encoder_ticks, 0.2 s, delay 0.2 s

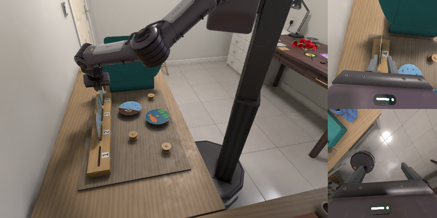R joints -4 118 -4 107 -73 24 110, 390 -475 399, 0 0 -100, 0 -100 0, 110. L joints 38 48 -48 65 -53 1 -148, 588 285 138, 35 -46 -82, -81 -59 -1, 28. Torso joints 909. Base. Camera -32 921 637, 31 -73 -60, -92 -39 0
1999,3391,1998,3260,1222,2323,3303,110,2481,2595,1501,2792,1441,2063,361,28,909,0,0,2048

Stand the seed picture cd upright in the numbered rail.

1996,3392,1999,3259,1222,2323,3303,110,2400,2665,1506,3043,1483,1838,533,40,909,0,0,2048
